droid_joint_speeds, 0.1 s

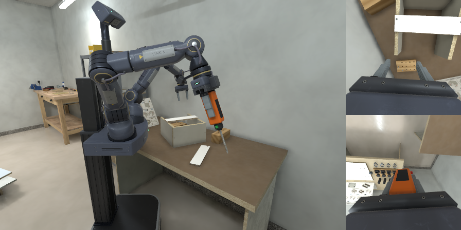R joints 72 30 82 74 -63 82 32, 492 -505 443, 31 -21 -93, 54 84 -1, 42. L joints -13 37 -74 84 37 69 47, 444 472 305, 15 -11 -98, -93 -35 -10, 72. Torso joints 582. Base. Camera 352 -1079 597, 0 96 -27, 100 0 -1

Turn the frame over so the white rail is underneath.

[0.01, 0.00, 0.00, 0.01, 0.00, -0.01, 0.00, 0.71, 1.31, 0.62, 0.78, -0.59, 0.90, 0.61, -0.55, 0.59, 0.003, 0.000, 0.000, 0.00]
